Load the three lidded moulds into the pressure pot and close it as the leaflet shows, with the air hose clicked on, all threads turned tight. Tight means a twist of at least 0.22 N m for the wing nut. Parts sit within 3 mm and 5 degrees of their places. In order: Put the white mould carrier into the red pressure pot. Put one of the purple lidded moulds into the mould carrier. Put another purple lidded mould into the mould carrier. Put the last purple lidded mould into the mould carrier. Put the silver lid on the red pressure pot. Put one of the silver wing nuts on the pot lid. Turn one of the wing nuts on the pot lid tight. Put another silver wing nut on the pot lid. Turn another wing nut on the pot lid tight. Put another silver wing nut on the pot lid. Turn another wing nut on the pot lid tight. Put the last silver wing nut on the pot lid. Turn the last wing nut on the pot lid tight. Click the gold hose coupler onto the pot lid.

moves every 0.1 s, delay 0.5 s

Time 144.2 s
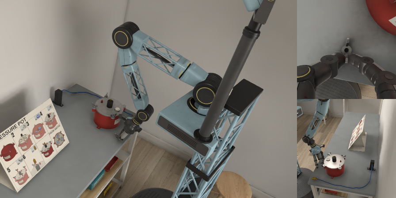C536 R532834597464592516526493596001t500487676i530624657m500511679r470622659e508668604

Ri500492506r500492506
Ri500492505r500492505
Ri500492505r500495503
Ri500492505r500496502
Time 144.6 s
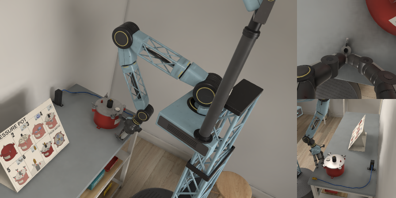C536 R532835597464592516526493596000t500488675i530618663m500509678r470617664e508668604

R502496500499500498500i500492505r500494503
R507488500496501494500i500492504
R516479500493502490500i500495502r500494503
R529471502490504486500i500497501r500494503
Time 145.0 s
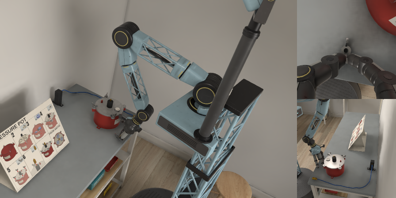C536 R532835597464592516526493596000t500488675i530608670m500509678r470607671e508668604

R537465506488505484500i500496502
R533461514490506486500r500496502
R525459522494507488500
R508458531497508491500
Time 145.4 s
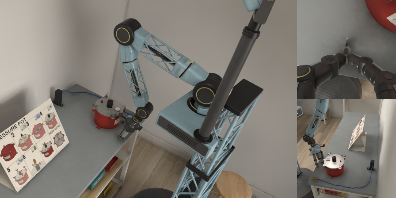C536 R535830597471595512527496596000t500488675i530599675m500509678r470601673e512658606

R489458540501510496500
R475462546506511501500e524456481
R467468546509512506500e511469475
R466479543512512511500e502485483
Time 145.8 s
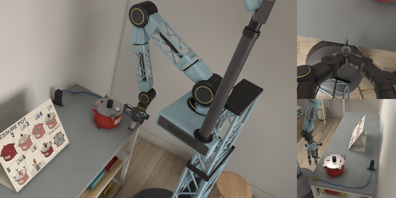C536 R549814603492600502536501593000t500488675i530595676m500509678r470596676e529633615

R473490542514511514500
R486502533513507513500
R499510520510504511500
R503510508506502507500
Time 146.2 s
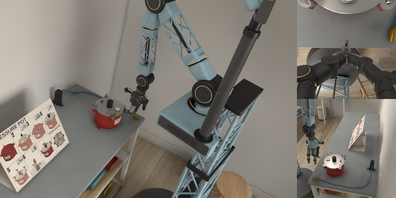C536 R540798621491599510550496586000t500488675i530595677m500509678r470596676e541614610

hold
R501501499
hold
hold
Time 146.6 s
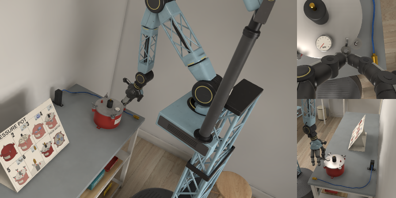C536 R532797635475593527561493579000t500488675i530595677m500509678r470596676e538617612

hold
hold
R501500500
R501500500
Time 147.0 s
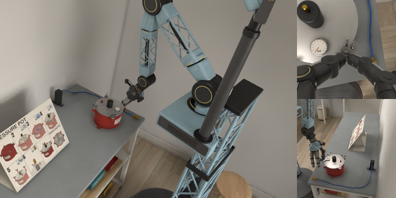C536 R532798636473592529562493578000t500488675i530595677m500509678r470596676e537620613

hold
hold
R503502507500500501500
R505505513499500502500
R505508513
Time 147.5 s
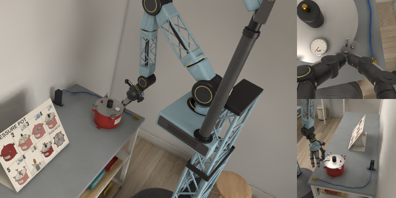C536 R532798636473592529562493578000t500488675i530595677m500509678r470596676e537620613

R503508508499500502500
R501505502
hold
hold
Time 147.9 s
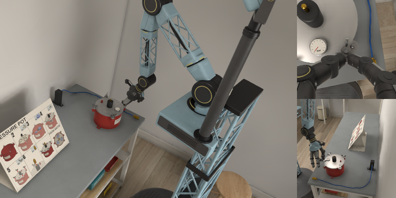C536 R533799637472592529562494578000t500488675i530595677m500509678r470596676e539621617

R500500500
hold
R500502500
R500503500
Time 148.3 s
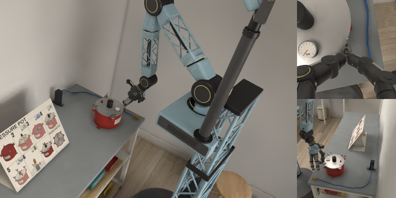C536 R534802640470591528562496578000t500488675i530595677m500509678r470596676e541624622

R500504500
R500504500
R500505500
R500505500
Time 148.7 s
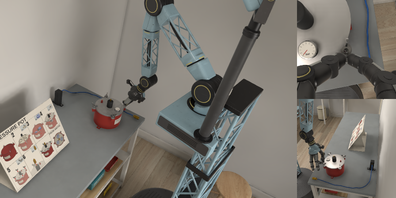C536 R534802640470591528562496578000t500488675i530595677m500509678r470596676e540624622

R500499500
hold
hold
hold
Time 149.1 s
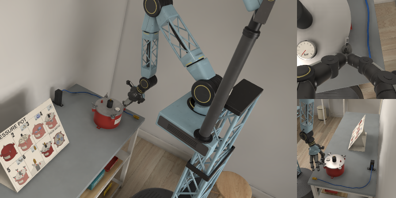C536 R534804640470591528562496578000t500488675i530595677m500510678r470596676e540626623

hold
hold
R499499500500500497500
R499498500499500494500
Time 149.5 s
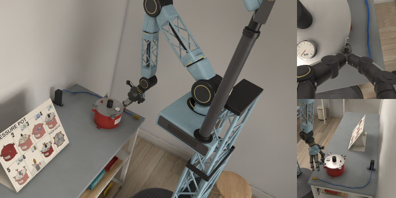C536 R534804640470591528562496578000t500488675i530595677m500510678r470596676e540625623

R498498500499500493500
R498497500500500493500m500483492r500499500
hold
hold
hold
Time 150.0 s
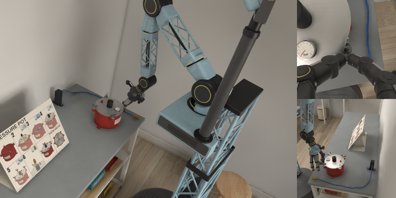C536 R534803640474593528562494578000t500488675i530595677m500510678r470596676e539624620

hold
hold
R500501500
R501501501
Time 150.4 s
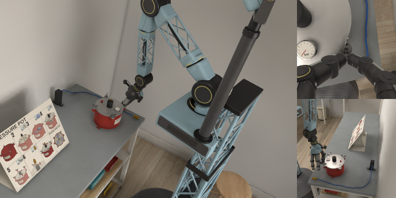C536 R533803640480594528561490578000t500488675i530595677m500510678r470595676e536623614

R501502501
R501503500
R501503500
R500500500
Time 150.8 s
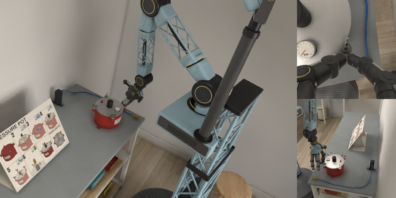C536 R533803640480594528561490578000t500488675i530595677m500510678r470595676e536623614

hold
R501500500
hold
hold
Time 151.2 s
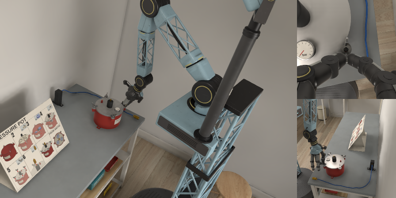C536 R534803641480594528561490578000t500488675i530595677m500509678r470595676e535624615

hold
R500500500500503500500t500508497m500485493
R500500499500506500500t500503499m500494498
R500500499500507500500t500499500m500501500
R499500499499506499500
R499500500498504499500t500499500
R498499501496502498500t500499500m500500499
R497498503493501497500t500497500m500501500
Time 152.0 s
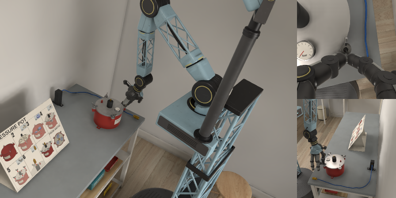C536 R534803641481594529564490576000t500488675i530595677m500510678r470595676e535623614

R496498505491500495500t500493500i500507497m500506499r500507497
R495499506489500494500t500490500i500517491m500511499r500516491
R495500505488500494500t500488501i500522486m500512500r500517491
R496500505489500495500t500489501i500519487m500511501r500516490
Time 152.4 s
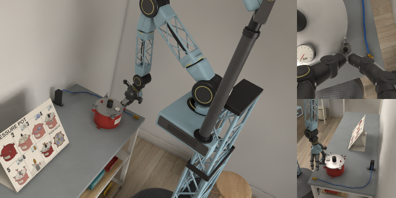C536 R533803640485595527569491572002t500486675i530595677m500512678r470595676e535622613

R496500505490500495500i500512491r500515489
R496500504491501496500t500496500i500509493r500511491
R497500503493501497500r500508493
hold
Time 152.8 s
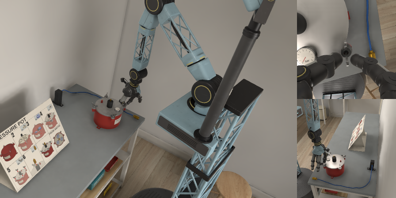C536 R531803642494599513569495572020t500478676i530609669m500521677r470608669e542620620

Ri500502498
Ri500501499r500501499
hold
R500500502i500502498
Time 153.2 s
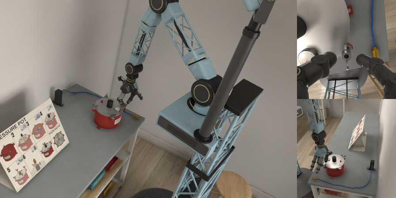C536 R530803643500600500570500572033t500471676i530623659m500527678r470623659e547621626

R498500510
R499500520500501500500
R506500526500503500500
R517500525500503500500
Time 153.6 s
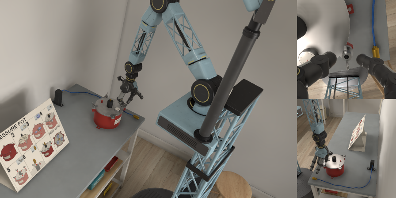C536 R530803643500600500570500572033t500471676i530623658m500527678r470624657e548621626

R527500513500503500500
R533500496500504500500
R523500478500504500500
R506500466500503500500t500502499
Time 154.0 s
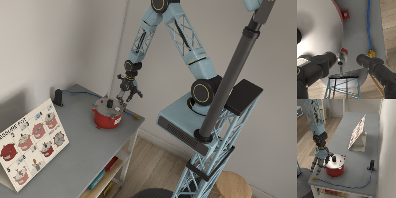C536 R530803650501600499571500570035t500469676i530623659m500527678r470624657e550622630

R484500471500502500500
R470501485500503499500
R471501507500503499500
R480501523500503500500t500497501
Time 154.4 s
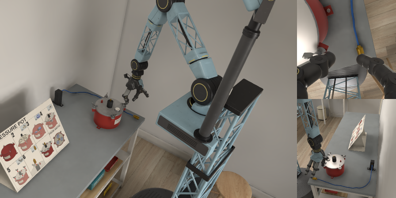C536 R541803651500600499575500566034t500471676i530623659m500528678r470624657e556621634

R501500530500503500500t500497501
R520500526500504500500
R530500507500504501500
R531500487500503501500
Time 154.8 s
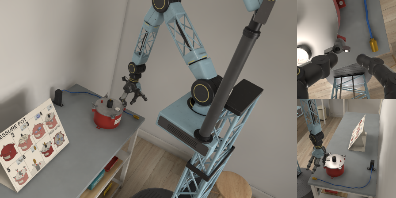C536 R532803644501600499578500563031t500473675i530623659m500528678r470624657e548621627

R517500471500503500500t500503500
R496500465500503499500t500502500
R477501477500503499500
R468501495500503499500
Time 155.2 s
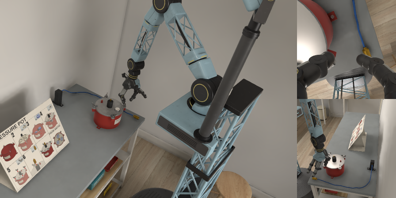C536 R537804653500600499581500559037t500468676i530623659m500528678r470624657e554622633

R476501516500503500500e491505497
R490500529500503500500t500497501e505506509
R510500529500503500500e515503516
R527500519500503500500
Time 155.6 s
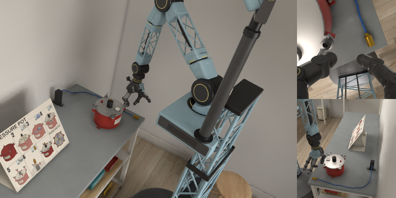C536 R537804642500600499584500554032t500473676i530623659m500528678r470624657e550620628

R532500498501504501500t500501499
R526500478501504500500t500503499
R507500467500503500500
R487500468500503500500t500502499
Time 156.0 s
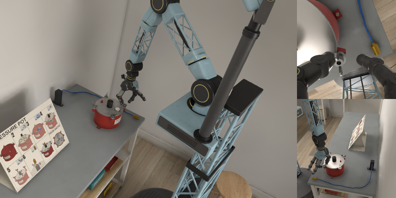C536 R532804651501600499586500551036t500468677i530623659m500528678r470624657e550622630

R473501485500503499500
R469501504500503499500t500498500
R481501522500503500500
R499500532500503500500t500497501
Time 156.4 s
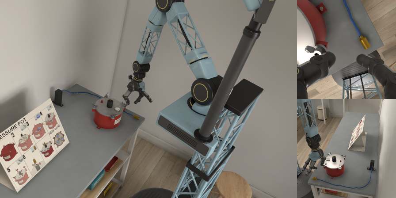C536 R541804646500600500589500545033t500471676i530623659m500528678r470624657e553620631

R519500526500503500500t500498501
R531500510500503500500
R530500488500504500500
R519500472500503500500
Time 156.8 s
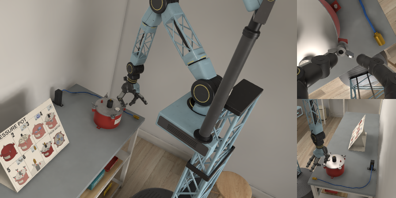C536 R531804645501600500591500541033t500471675i530623659m500528678r470624657e547622626

R498501467500502500500t500503500
R479501474t500501500
R470501494
R471500514
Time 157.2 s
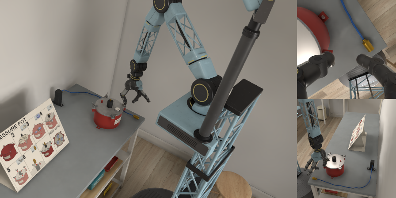C536 R541804650500600500593500536037t500468676i530623659m500528678r470624657e553621632

R487500527t500498500
R505500530t500498500
R518500522t500499500
R523500510
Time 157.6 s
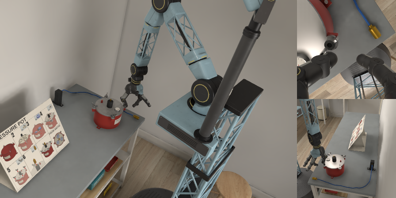C536 R535804641500600500594500534032t500472676i530623659m500528678r470624657e547621626

R521500500
R518500496t500507499
R514501495t500512498
Rt500517497
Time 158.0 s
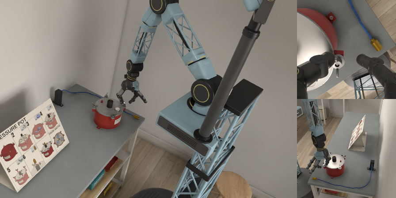C536 R534804651500600499594500535037t500467676i530623659m500528678r470624657e549623629

Rt500521496
R508502495499499499500t500523495
Rt500525495
Rt500527494
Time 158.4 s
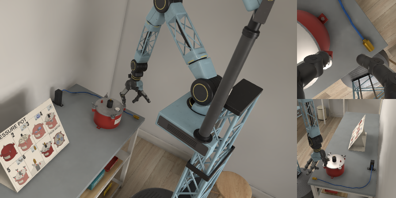C536 R538804652499600500594501534047t500457678i530623659m500528678r470624657e553621632

Rt500528493
R510501496t500529492
Rt500530492
Rt500531491
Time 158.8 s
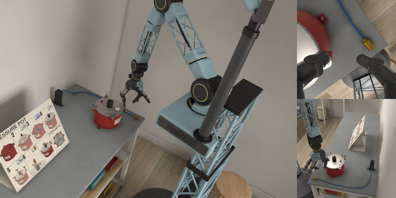C536 R538804652499600500594501533045t500459678i530623659m500528678r470624657e553622632

Rt500532490
Rt500532490
R507500497t500533489
R498499499t500534488
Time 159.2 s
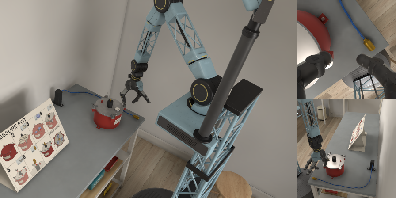C536 R538804652499600500594501533042t500462677i530623659m500528678r470624657e553622632

R494492500t500529489m500503500e496495492
R495479501499497499500e503484488
R507472501499493499500t500515492e513478490
R524477501499486499500t500495502
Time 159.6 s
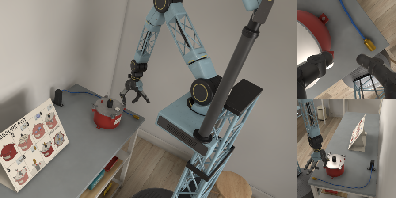C536 R537804651499600500594501533038t500466677i530623659m500528678r470624657e552622632

R534496501498480499500t500480508
R535520502497477499500t500477508
R530537502497476498500t500482505
R522545502497475498500
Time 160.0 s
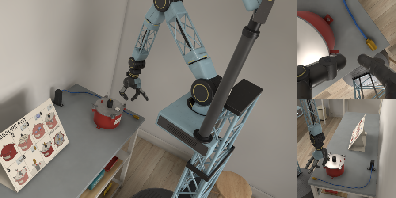C536 R536797652500600499593500537015t500492667i530623659m500530678r470624657e553616627

R516546501498476498500
R511546501499479498500
R506540500500484498500
R502530500500489499500
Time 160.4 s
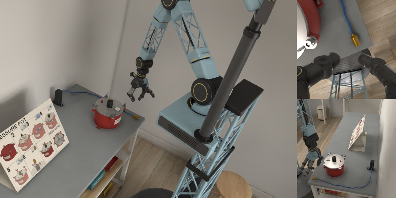C536 R550803653503600496575500566035t500473675i530623659m500530678r470624657e561621637

R500518500500494500500
R501507499
R500501500501499500500
hold
